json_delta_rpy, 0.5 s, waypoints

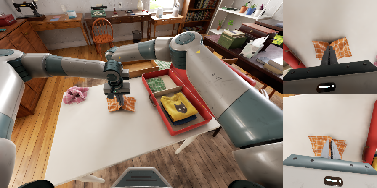R 620 136 58, -7 -1 -100, 5 -100 1, 9. L 529 123 59, 10 1 -100, -6 100 0, 3. Base. Head 0 48. Camera 135 2 586, 67 0 -75, 0 -100 0

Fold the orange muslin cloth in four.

{"right": {"position": {"x": 3.5, "y": -5.9, "z": 62.4}, "rotation": {"roll": 0.0, "pitch": -0.2, "yaw": 0.0}, "grip": 0.04}, "left": {"position": {"x": 1.6, "y": 3.4, "z": 61.4}, "rotation": {"roll": -0.1, "pitch": 0.0, "yaw": -0.2}, "grip": 0.00}, "base": {"forward": 0.5, "left": -0.3, "turn_left": -0.1}, "head": {"pan": -0.2, "tilt": 0.0}}
